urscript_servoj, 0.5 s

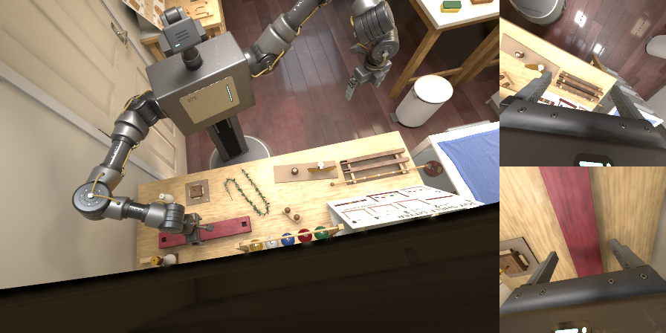R joints 104 35 -122 104 -64 6 -99, 516 -285 78, 0 0 -100, 97 -24 0, 98. L joints -2 132 3 112 -72 38 121, 360 530 342, 0 0 -100, 0 100 0, 110. Torso joints 713. Base. Camera 777 -4 1104, -40 3 -92, 40 91 -14
servoj([1.8199, 0.6121, -2.1350, 1.8111, -1.1214, 0.1024, -1.7316]) # right
rq_move(28) # right
servoj([-0.0366, 2.2976, 0.0561, 1.9600, -1.2519, 0.6642, 2.1060]) # left
rq_move(0) # left
set_torso([0.713])
set_base([0.000, 0.000, 0.0000])

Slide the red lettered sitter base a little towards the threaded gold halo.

servoj([1.7276, 0.5911, -2.1724, 1.7614, -1.0468, 0.0357, -1.7569]) # right
servoj([-0.0359, 2.2957, 0.0550, 1.9615, -1.2514, 0.6621, 2.1066]) # left
